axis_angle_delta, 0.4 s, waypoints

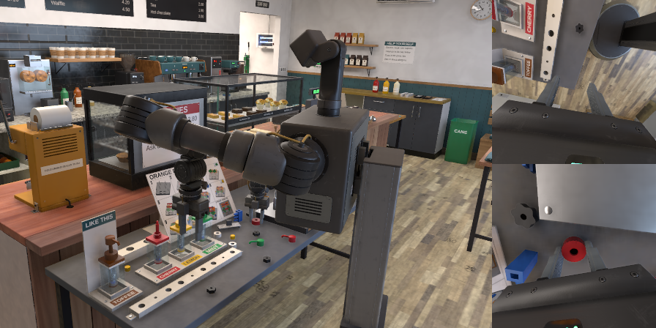R 462 -588 17, 1 0 -100, -100 -9 -1, 41. L 418 121 274, 0 0 -100, -98 21 0, 53. Base. Camera -165 1132 856, 36 -89 -29, -92 -38 3

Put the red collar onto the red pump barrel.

right position: 0.2 0.4 2.0; rotation: 0.00 0.00 1.00 1.8; gripper: 3.7
left position: 0.0 0.0 0.0
base: 0.0 0.0 0.0
